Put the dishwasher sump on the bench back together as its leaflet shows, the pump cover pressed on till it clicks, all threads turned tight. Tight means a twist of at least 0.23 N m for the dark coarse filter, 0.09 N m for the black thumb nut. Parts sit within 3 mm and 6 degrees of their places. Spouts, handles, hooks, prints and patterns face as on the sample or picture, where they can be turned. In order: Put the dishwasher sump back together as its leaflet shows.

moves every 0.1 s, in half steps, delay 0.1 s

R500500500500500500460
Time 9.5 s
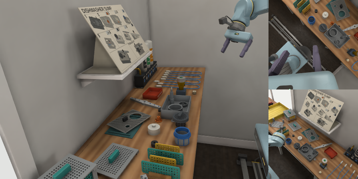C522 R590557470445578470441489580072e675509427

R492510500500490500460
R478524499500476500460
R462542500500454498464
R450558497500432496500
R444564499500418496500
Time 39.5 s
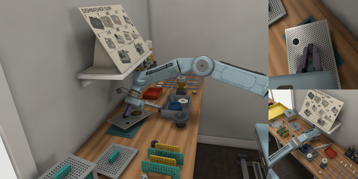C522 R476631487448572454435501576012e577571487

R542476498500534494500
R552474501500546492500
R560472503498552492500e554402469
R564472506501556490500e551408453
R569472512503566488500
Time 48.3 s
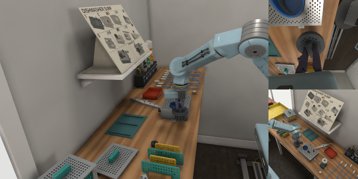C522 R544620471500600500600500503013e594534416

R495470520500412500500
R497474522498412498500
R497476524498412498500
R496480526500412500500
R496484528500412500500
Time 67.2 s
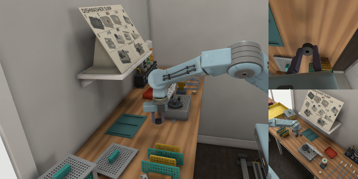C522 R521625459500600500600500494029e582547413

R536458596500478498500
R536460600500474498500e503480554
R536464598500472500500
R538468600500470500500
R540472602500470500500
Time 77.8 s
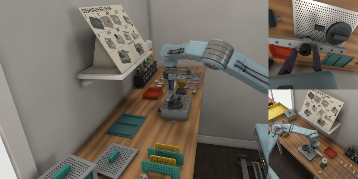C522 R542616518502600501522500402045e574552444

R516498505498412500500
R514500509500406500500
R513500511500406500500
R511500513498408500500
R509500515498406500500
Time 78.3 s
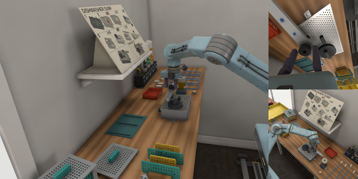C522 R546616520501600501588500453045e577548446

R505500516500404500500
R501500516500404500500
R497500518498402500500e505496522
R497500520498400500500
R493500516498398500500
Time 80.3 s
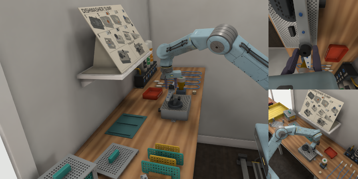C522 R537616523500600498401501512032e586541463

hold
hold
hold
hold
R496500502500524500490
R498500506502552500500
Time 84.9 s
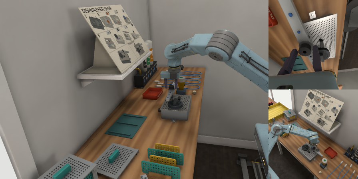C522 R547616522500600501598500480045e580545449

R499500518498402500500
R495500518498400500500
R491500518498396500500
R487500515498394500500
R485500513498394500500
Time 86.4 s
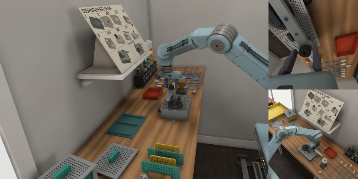C522 R536616525500600498405500532045e587541465

R504500492500468500500
R512500497500490500480
hold
R502500500
hold
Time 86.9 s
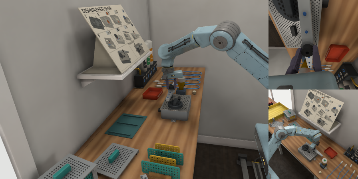C522 R538616523500600499401500512030e589539465

hold
hold
R498500504500524500490
R498500506500552500500
R502500508502578500500
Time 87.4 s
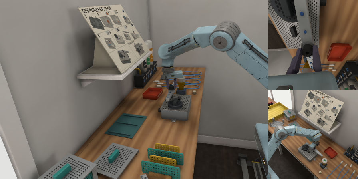C522 R538616524500600498405500530029e588540465

R505500510502598500500
R507500510502608500500
R512500507502608500500
R514500505502608500500
R514500501502608500500
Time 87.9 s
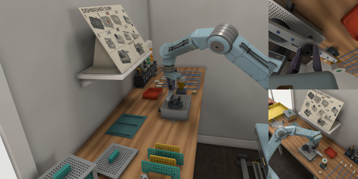C522 R540616527499600499472501596029e585542462

R514500497504606500500
R514500495504606500500
R515500491502606498500
R513500489502602498500
R511500487504602498500
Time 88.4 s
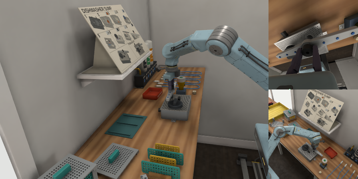C522 R544616526498600500566501575029e583543457

R509500484502602498500
R505500482502600498500e482516467
R503500482502598498500e480518467
R499498482502596498500
R497498482502598498500
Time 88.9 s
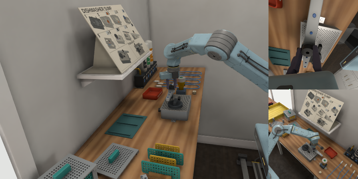C522 R545616523499600501599501489029e579546450

R493498484502596498500
R491498485502594498500
R489498487502594498500
R487498489500592500500
R484498491502592500500
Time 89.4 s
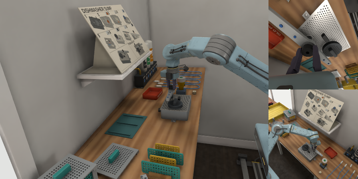C522 R544616520501600500552500415029e576549447

R484498495502592500500e486520493
R484498497502580500500e486522495
R486498499502562500500e490516497
R490498499502538500500
hold
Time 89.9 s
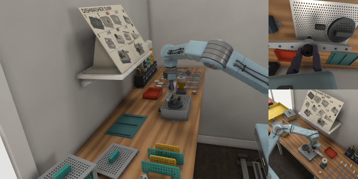C522 R542616520502600499489499401029e574553446

hold
R494498494502498500516
R495498488502494500500
R499498488502474500500
R508500496500452498500
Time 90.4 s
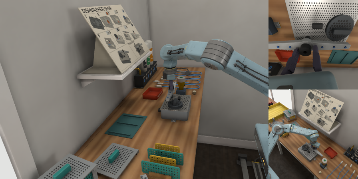C522 R541616518501600500496500400045e574553444

R514500503500432498500e512484503
R516500503498418500500e514480505
R518500505498410500500
R514502509500408500500
R511500511500406500500
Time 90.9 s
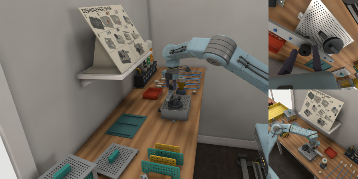C522 R545616519501600501567500425045e577548445

R511498513498406500500
R509500515498408500500
R505500516498406500500
R501500516498404500500
R499500518500400500500
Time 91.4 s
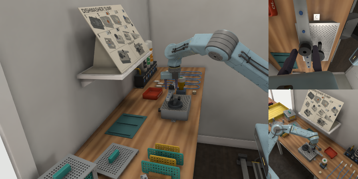C522 R547616523500600501600500505045e580545450

R497500518500400500500
R491500518498400500500e505500524
R487500515498396500500
R485500513498392500500
R483500509498394500500
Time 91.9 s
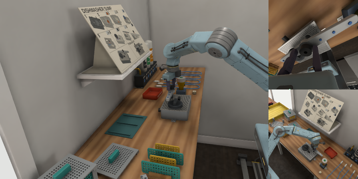C522 R544616527499600501550500587045e582544457

R482502507498394500500
R480500503500392500500
R480500499500388500500
R480500493498388498500
R481500489498390498500
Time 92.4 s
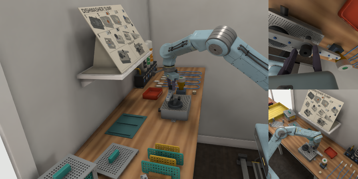C522 R539616528499600499451500587045e584544463

R483500485498390500500
R487500483498394500500
R493500486500412500500
R497500488500434500492
R504500494500464500500
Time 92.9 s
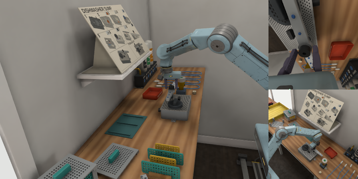C522 R536616524500600499402500518042e587541464

R510500497500488500480
R510500499
hold
hold
hold
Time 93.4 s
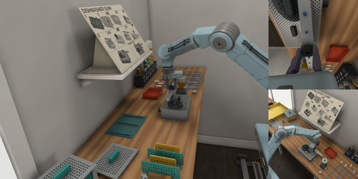C522 R538616523500600499401500512029e588540464

hold
R498500504500524500490
R498500506500552500500
R501500510500578500500
R505500510502598500500
R507500510502608500500
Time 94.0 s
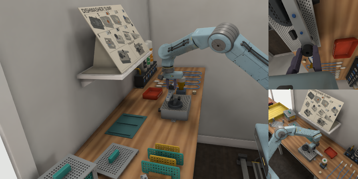C522 R538616525500600498415501553029e586542463

R512500509502608500500
R514500505502608500500
R516500501502608500500
R516500497504608500500
R516498495504606500500
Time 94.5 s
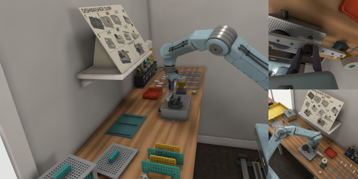C522 R541616527498600499502501600029e583543459

R515498491502606498500
R513498489502604498500
R511498487504600498500e484512465
R509498482502602498500e480516463
R507498482502602498500
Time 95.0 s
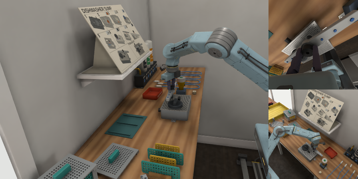C522 R545617526499600501585501553029e580546453

R503498482502600498500
R499498482502598498500
R497498482502598498500
R493498482502598498500
R491498483502596498500
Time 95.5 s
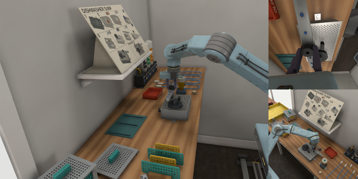C522 R545617522500600501592501462029e577548448

R489498485500594498500
R487498489500592500500
R484498491502594500500
R484498493502594498500e484522493
R484498497502580500500e484524493
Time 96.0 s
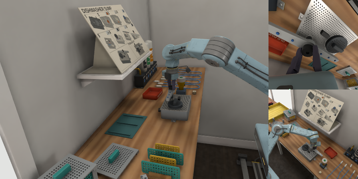C522 R543617520501600500527500404029e574552446

R486498499502562500500e490516497
R490498499502538500500
R492498500502514500500
hold
hold
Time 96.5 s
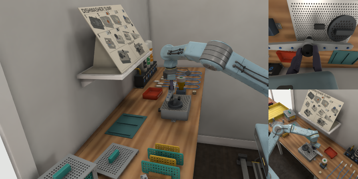C522 R542617520501600499488500401029e573554445

R494498494502498500516
R495498488502494500500
R497498488500474500500
R506498496500452498500
R514500503500432498500
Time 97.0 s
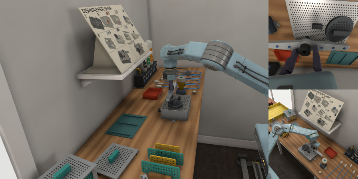C522 R541616518501600500501500400045e574553444

R516500501500418500500
R516500505498410500500
R516500509498406500500
R513502511498406500500
R511500513500408500500
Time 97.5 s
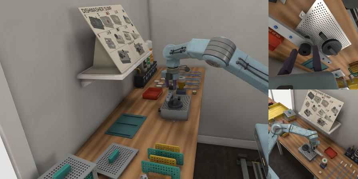C522 R545617519501600501573500431045e576549445

R507498514500406500500
R505500516498406500500
R503500518498404500500
R499500518498402500500
R495500516498400500500
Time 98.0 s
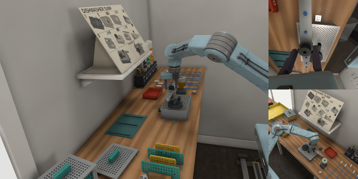C522 R547616524500600501599500515045e579546451

R491500518500396500500
R489500515500396500500
R485500513498394500500
R481500511498392500500
R482500507498394500500
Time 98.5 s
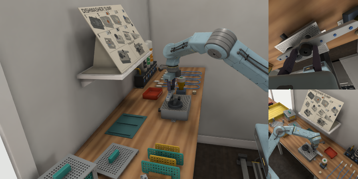C522 R544616528499600500542500591045e582545458

R480500501498390500500
R480500497500390500500
R480500493500388500500
R481500489498388498500e502500508
R485500487498390498500
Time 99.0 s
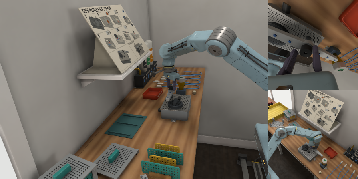C522 R538616527499600499441500581045e583544462

R487502485498396500500
R491500485498414500500
R497500488500436500492
R504500492500464500500
R512500497500488500477
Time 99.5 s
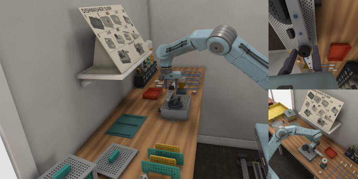C522 R536617523500600499401500515043e585542463

hold
R500500500
hold
hold
hold
R498500504500524500490
